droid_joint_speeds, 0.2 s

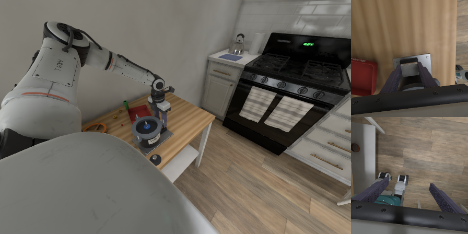R joints 139 52 -103 121 -51 97 -112, 313 -203 355, 0 0 -100, 0 -100 0, 128. L joints -50 118 16 93 109 -53 14, 425 475 64, 1 1 -100, 1 -100 -1, 50. Torso joints 366. Base. Head 45 42. Camera 129 59 562, 53 52 -67, 71 -71 0

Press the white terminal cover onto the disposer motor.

[0.00, 0.00, 0.00, 0.00, 0.00, 0.00, 0.00, 0.00, -0.06, 0.01, 0.05, -0.08, 0.08, -0.03, -0.09, 0.68, 0.000, 0.000, 0.000, 0.00, 0.00, 0.00]
